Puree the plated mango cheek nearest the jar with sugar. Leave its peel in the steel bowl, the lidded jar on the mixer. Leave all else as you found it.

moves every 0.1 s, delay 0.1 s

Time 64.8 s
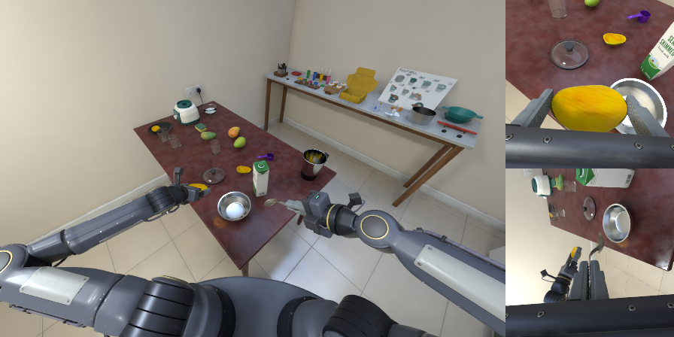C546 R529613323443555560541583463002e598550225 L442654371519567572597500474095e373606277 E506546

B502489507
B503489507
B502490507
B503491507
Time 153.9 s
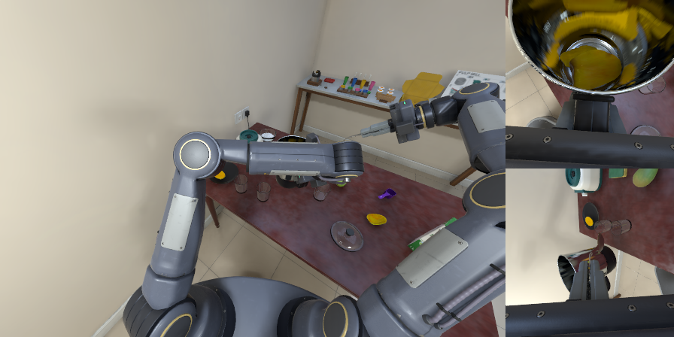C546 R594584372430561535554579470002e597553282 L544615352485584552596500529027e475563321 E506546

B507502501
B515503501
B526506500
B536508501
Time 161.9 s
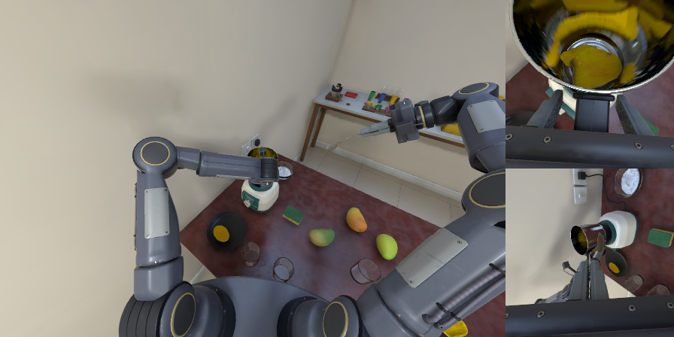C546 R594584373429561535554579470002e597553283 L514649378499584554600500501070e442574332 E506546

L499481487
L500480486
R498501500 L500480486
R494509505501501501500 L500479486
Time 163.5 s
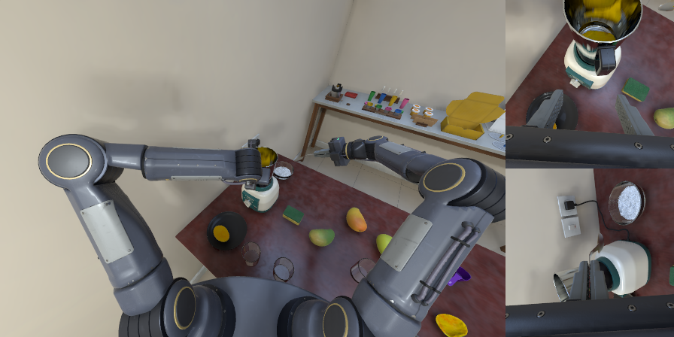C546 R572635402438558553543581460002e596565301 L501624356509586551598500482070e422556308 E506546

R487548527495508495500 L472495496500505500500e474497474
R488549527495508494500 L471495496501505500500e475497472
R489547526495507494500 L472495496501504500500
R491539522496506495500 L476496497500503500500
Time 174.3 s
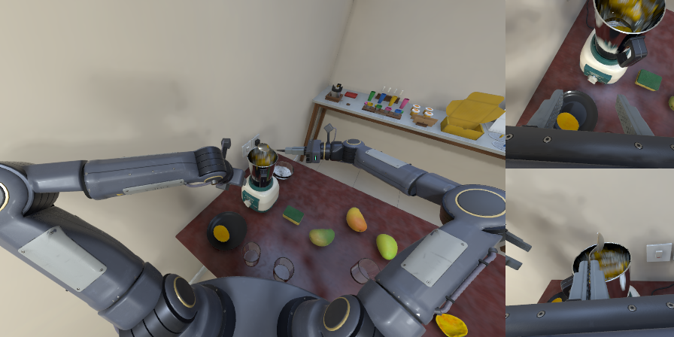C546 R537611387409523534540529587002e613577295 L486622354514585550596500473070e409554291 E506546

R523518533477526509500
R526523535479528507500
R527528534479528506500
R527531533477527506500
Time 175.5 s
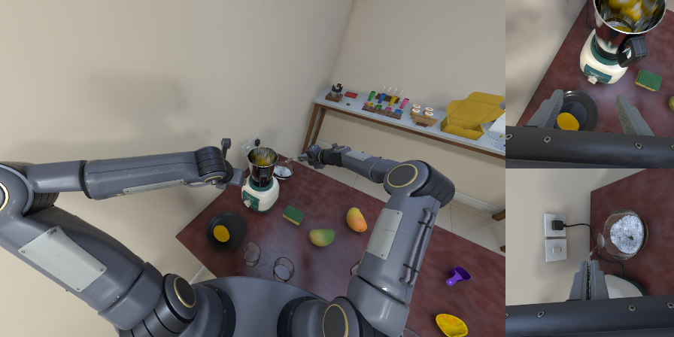C546 R565654418450562561554577466002e594577312 L486622354514585550596500473070e409554291 E506546

R510548505484510506500
R506547501
R502539499501501502500
R500533499504501503500
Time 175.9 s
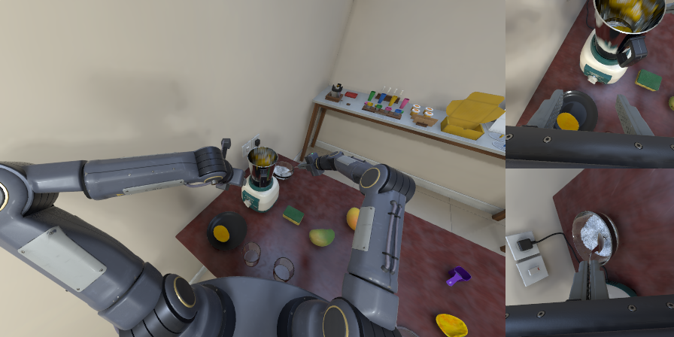C546 R568673420452569554543572446002e589589321 L486622354514585550596500473070e409554291 E506546

R498526501506500505500
R497522502509500507500
R496519504512500510500
R495517506514500512500
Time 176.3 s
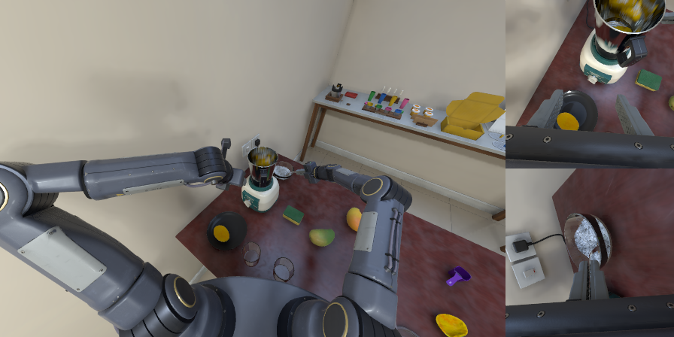C546 R568684421447559561537581454002e596601322 L486622354514585550596500472070e409554291 E506546

R494516507515500512500
R494514506516500513500
R494512505516501513500
R496508504516501513500
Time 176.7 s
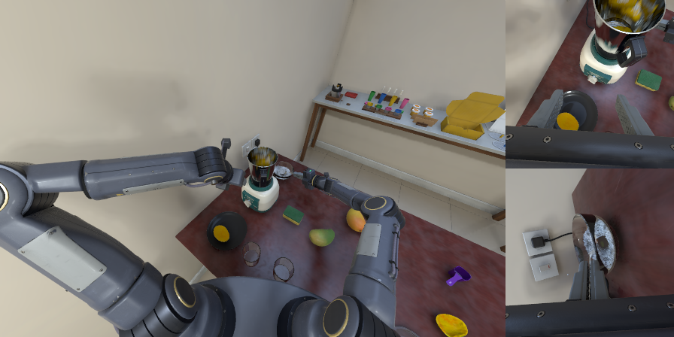C546 R565691424439535571521594472002e603622319 L486622354514585550596500473070e409554291 E506546

R498502501516500513500
R500496498515500512500
R503484495512500509500
R505474493509500507500
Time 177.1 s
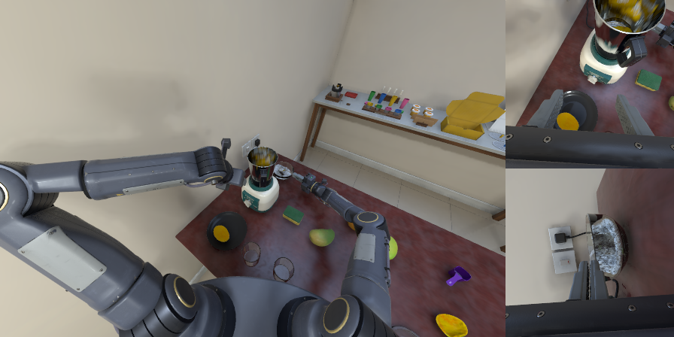C546 R565691424436507576504600494002e603642315 L486622354514585550596500473070e409554291 E506546

R507470491509500507500
R506472491511500509500
R504476493513500511500
R503479494514500512500
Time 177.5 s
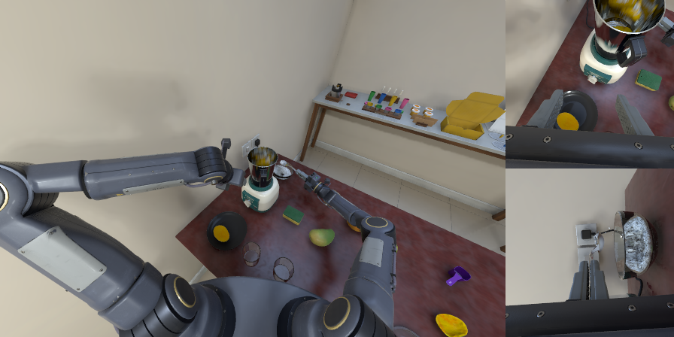C546 R568679422436488576492599509002e607644311 L486622354514585550596500473070e409554291 E506546

R502483494513500511500
R502487495510500508500
R501492497506500504500
hold
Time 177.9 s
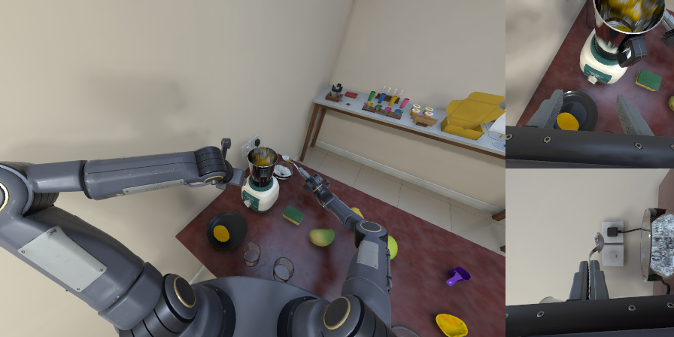C546 R569674420438470573481595523002e604650311 L486622354514585550596500473070e409554291 E506546

hold
hold
hold
hold
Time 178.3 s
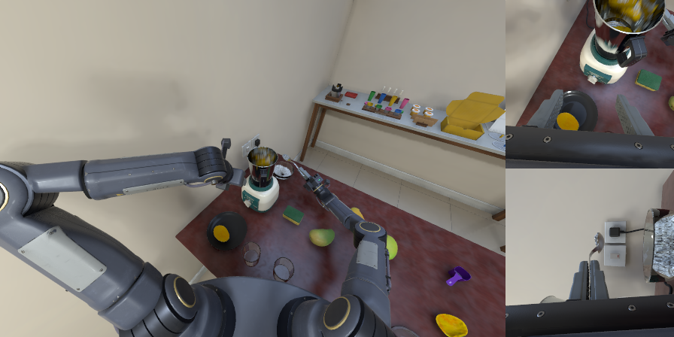C546 R569674420439470573481595523002e604650311 L486622354514585550596500473070e409554291 E506546

hold
hold
R496487495501498501500
R492473492501497501500e515479496
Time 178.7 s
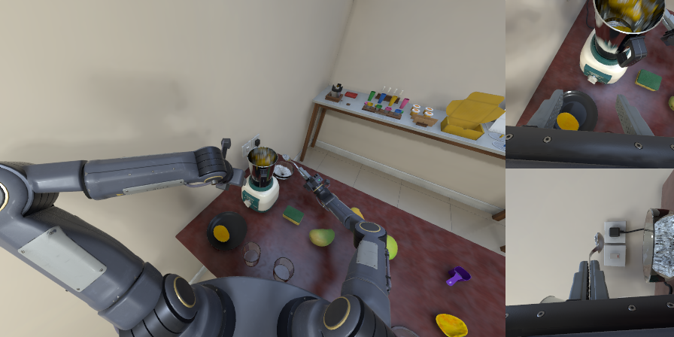C546 R568673420438469572480595523002e604649311 L486622354514585550596500473070e409554291 E506546

R489457488500495500500
R487448485500494500500
R485442483500493500500
R484444482501493500500
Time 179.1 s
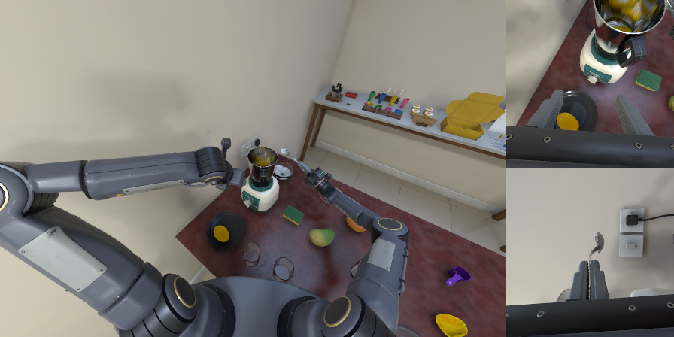C546 R563654415433470568478595521002e615634307 L486622354514585550596500473070e409554291 E506546

R483444482501493500500
R482448481501493500500
R480452478500492500500
R478458475500491500500
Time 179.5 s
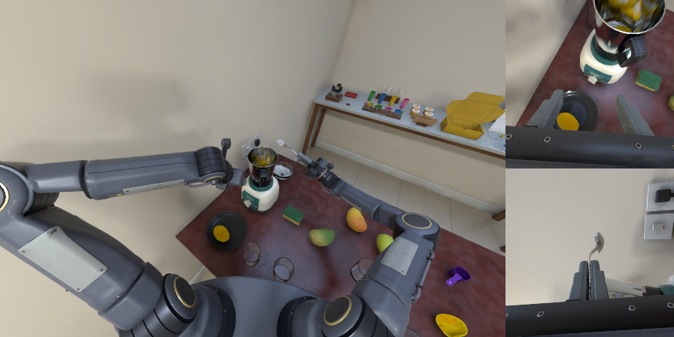C546 R556633407426470561477595519002e620618303 L486622354514585550596500473070e409554291 E506546

R474467470500491500500
R470476465501491500500
R465487459501490500500
R463495457501489499500
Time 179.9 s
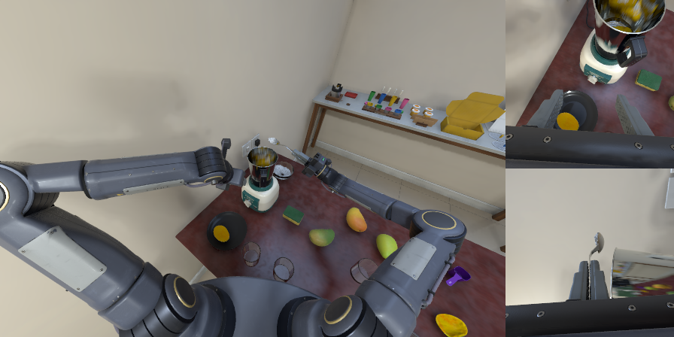C546 R546623396420470552475595517002e622611300 L486622354514585550596500473070e409554291 E506546

R473499468506492493500
R484499481512495485500
R494498492517498479500
R498497497519500477500
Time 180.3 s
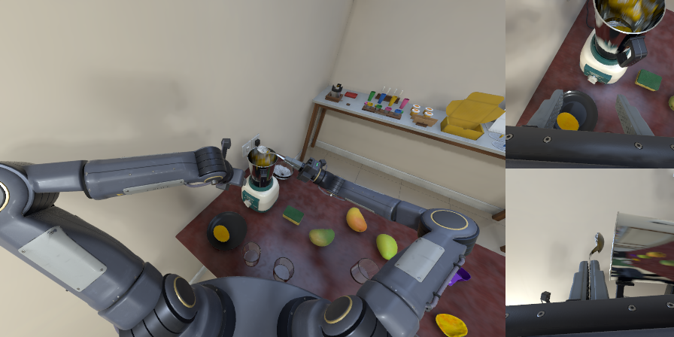C546 R536623385412477541486596525002e623606298 L486622354514585550596500473070e409554291 E506546

R500497499520500477500
R500497499521500478500
R499497499525498479500
R498497499528496480500
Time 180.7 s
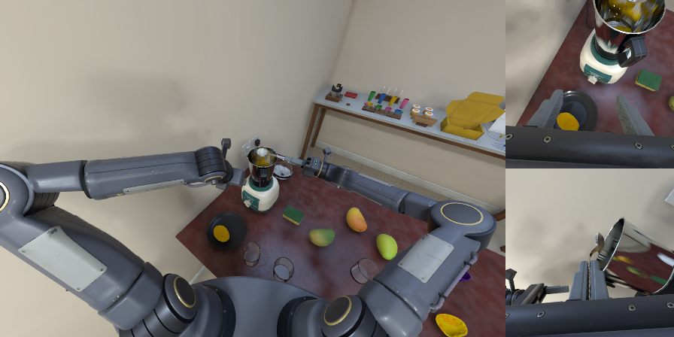C546 R536622384407495537516584552002e621595297 L486622354514585550596500473070e409554291 E506546

R499497499529495481500
R499497499530495481500
R499497499530494480500
R499497499530494481500
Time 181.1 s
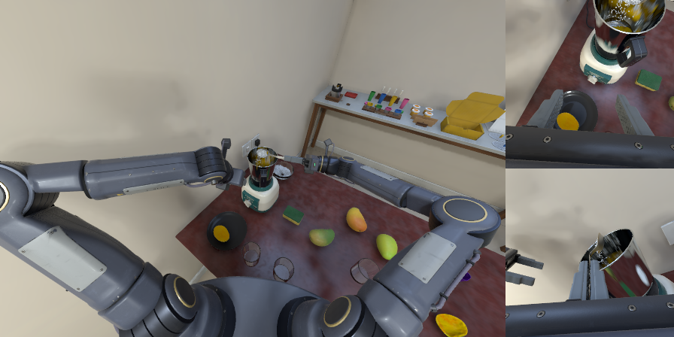C546 R536621384405508531531548582002e619591297 L486622354514585550596500473070e409554291 E506546

R500498499530495481500
R500498500529495482500
R500498500525496484500
R499498500519496488500
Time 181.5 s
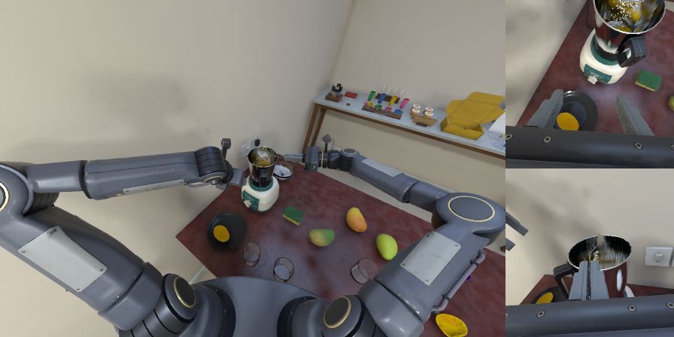C546 R536621385407521529530502595002e618587297 L486622354514585550596500473070e409554291 E506546

R500498499510498493500
hold
hold
hold
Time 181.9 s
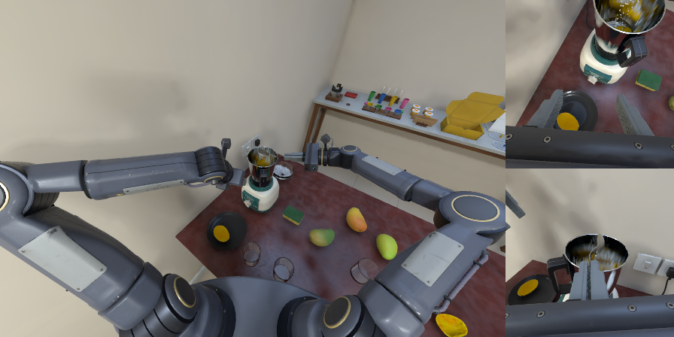C546 R536620385408526530528488595002e617585296 L486622354514585550596500473070e409554291 E506546

hold
hold
R499500499
hold
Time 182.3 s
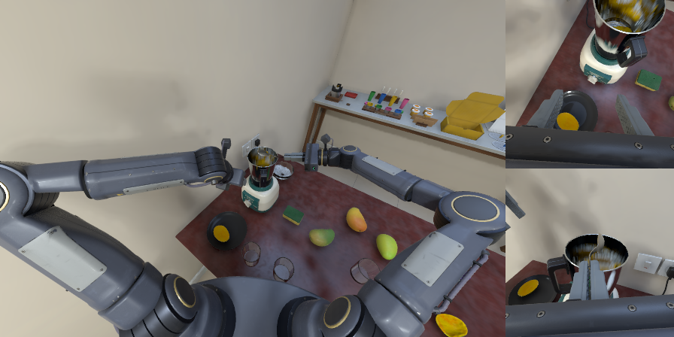C546 R536620385408526530528488595002e617585296 L486622354514585550596500473070e409554291 E506546

hold
R500499498
hold
hold
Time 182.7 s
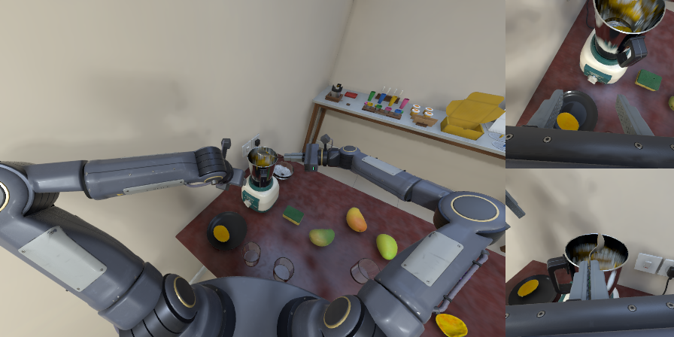C546 R536621385408526530528488595002e617586296 L486622354514585550596500473070e409554291 E506546

hold
hold
hold
hold
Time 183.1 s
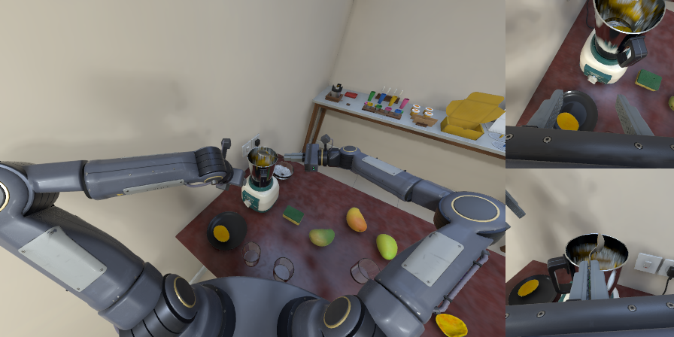C546 R536621385408526530528488595002e617586296 L486622354514585550596500473070e409554291 E506546

hold
hold
hold
hold
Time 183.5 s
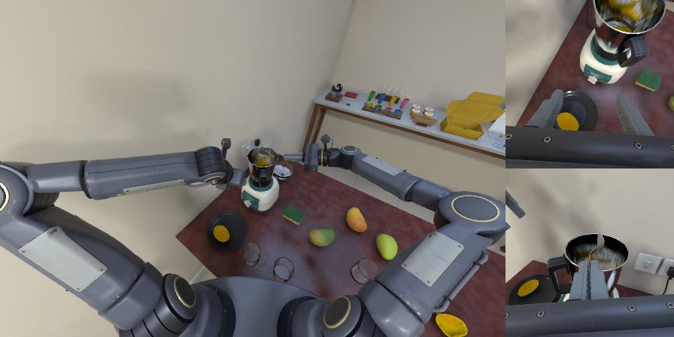C546 R536621385408526530528488595002e617586296 L486622354514585550596500473070e409554291 E506546

hold
hold
hold
hold
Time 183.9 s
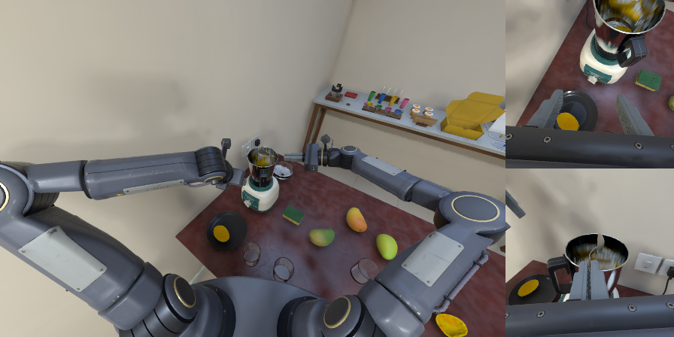C546 R536621385408526530528488595002e617586296 L486622354514585550596500473070e409554291 E506546

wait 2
R499493499494502503500 L500499499500500500470
R499485499486504506500
R499476499478506509500
R500473497473507510500 L500499498
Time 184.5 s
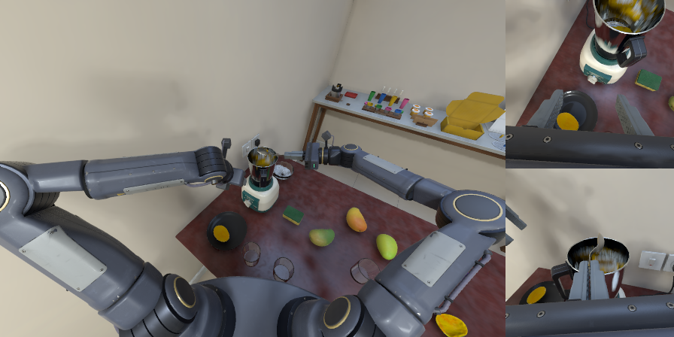C546 R535617384408525530531502595002e616584296 L486622354514585550596500473069e409554291 E506546

R501477491474507511500 L504498497499496499500
R502485483478507510500 L509496496496492498500
R505493477481507509500 L515493496494488497500
R506496474482506507500 L520491495492486497500
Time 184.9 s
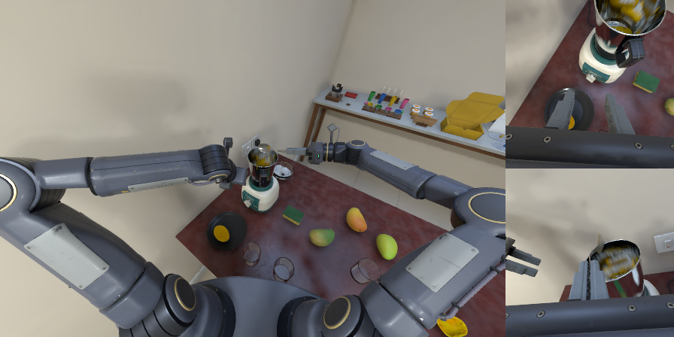C546 R536609380408522532538539584002e615576291 L488621354512587548598498480040e411553293 E506546

R506497472483506507500 L522490494492484497500
R505497472483506507500 L522490494491483497500
R505498472483507507500 L522491494491483497500
R505498473484507506500 L522491493491483497500
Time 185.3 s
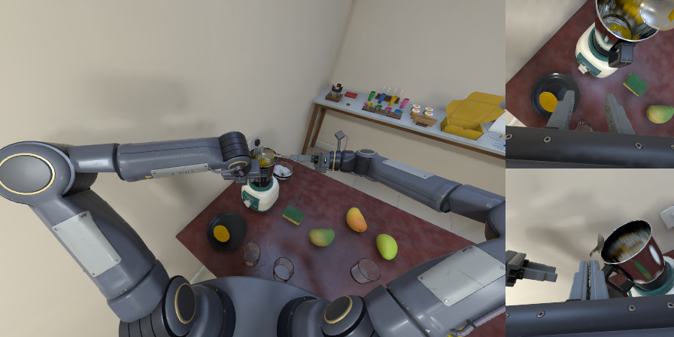C546 R539608368409521536540564565002e616567278 L498617352505592538599492506040e421554304 E506546

R505499474484507505500 L522491493492484497500
R505499473484508505500 L523490492492484496500
R505499474484508505500 L523490492492484496500
R505499474484509504500 L523489492491484497500e525506518
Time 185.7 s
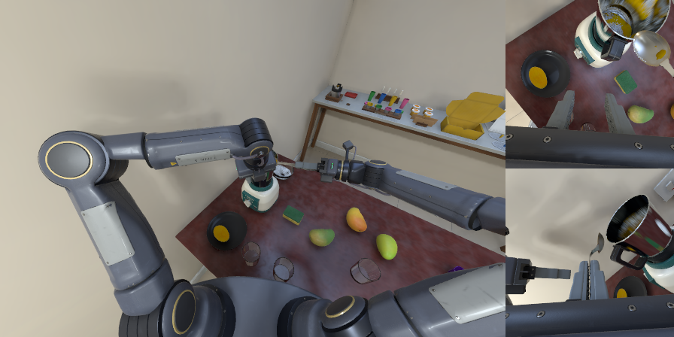C546 R541608359411523541541578547002e613561269 L507614349502596529596489527040e429554309 E506546

R505500475484509504500 L524489492491484497500
R505501475484509503500 L525489492491484497500
R505501475484509503500 L526489491492484496500
R505501474484509503500 L526488490491484496500
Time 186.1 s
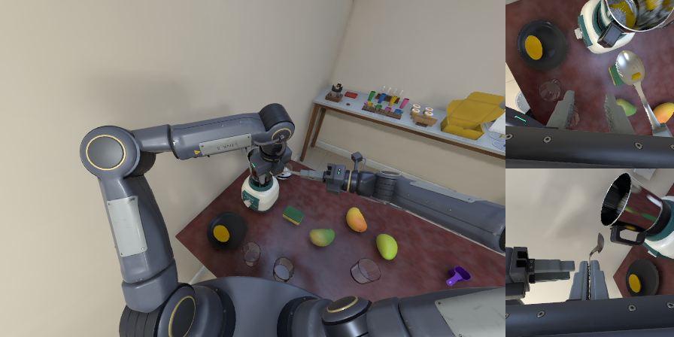C546 R543609349416528546541588522002e605551258 L517609346501599517587491549040e439556316 E506546

R504502474483510503500 L527487489491483496500
R504502474483510502500 L528487489491484497500
R504501475484509502500 L529487489491484497500
R505501476484509502500 L528488489491485496500
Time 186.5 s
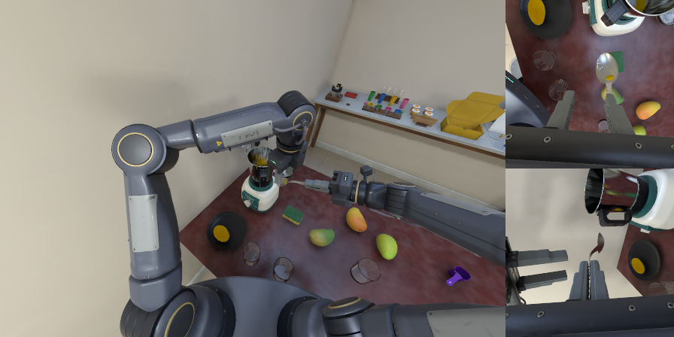C546 R546610339422537550539592495002e588541249 L528604342503600504572495569040e450557319 E506546

R504501479486508502500 L524489490492487497500
R502501483490506501500 L517492492495490498500
R501501490495503501500 L509495495497494499500
L503498498
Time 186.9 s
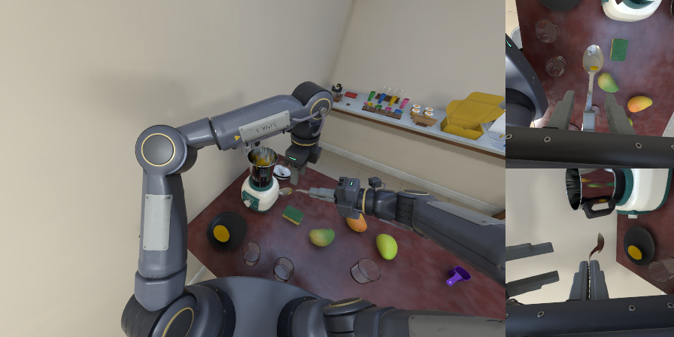C546 R547610332426544551535590475002e570536245 L538601339507600495559500581040e460558320 E506546

hold
R499499499500500500500
hold
R499499499
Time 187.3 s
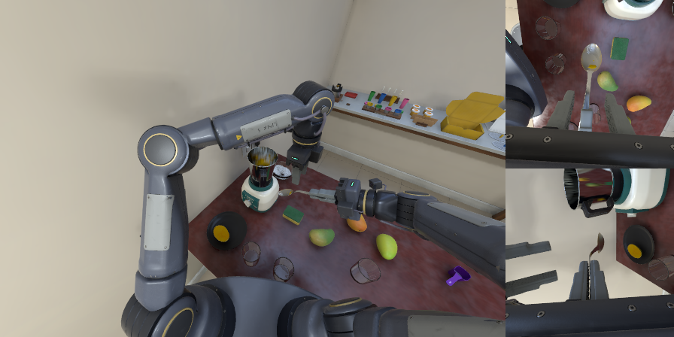C546 R547610331426544551535590474002e569535244 L538600339507600495559500581040e460558320 E506546

hold
hold
hold
B498502499
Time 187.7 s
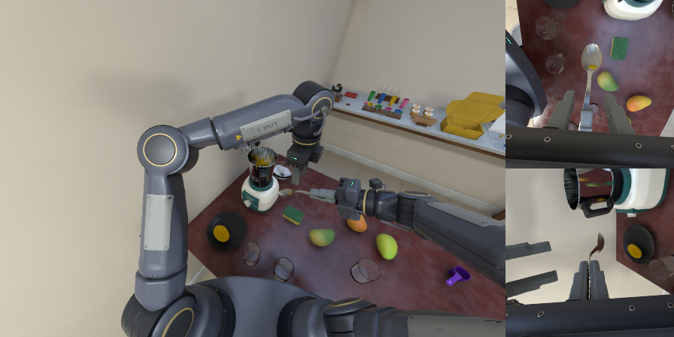C546 R547610331426544551535590474002e569535244 L538600339507600495559500581040e460558320 E506546

B492509496
B483520491
B474531487
B468540483
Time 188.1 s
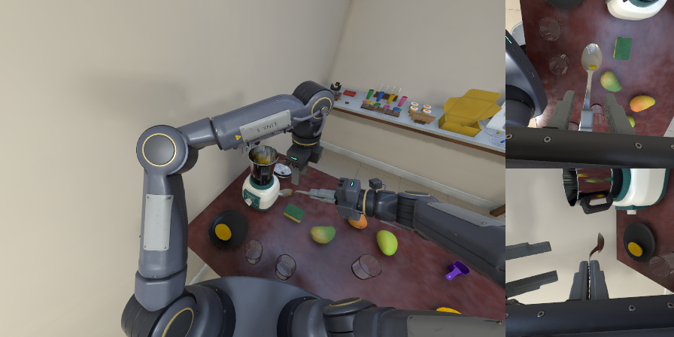C546 R547611331426543551535590474002e569535245 L537601338507600495559500581040e460558320 E506546

B462547480
B459551478
B459551478
B460550478
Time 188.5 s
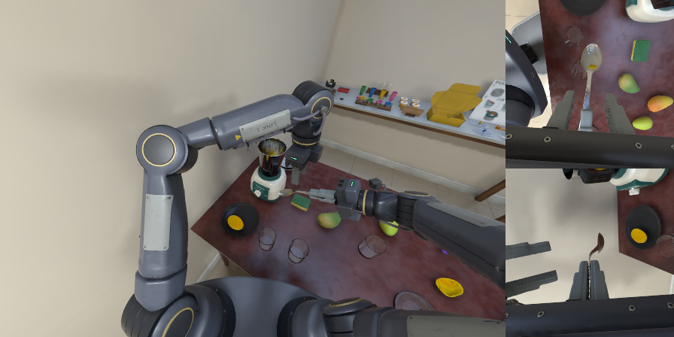C546 R547610331426544551535590474002e572535247 L538600339507600495559500581040e462558322 E506546

B463546480
B467540483
B474531486
B482521490
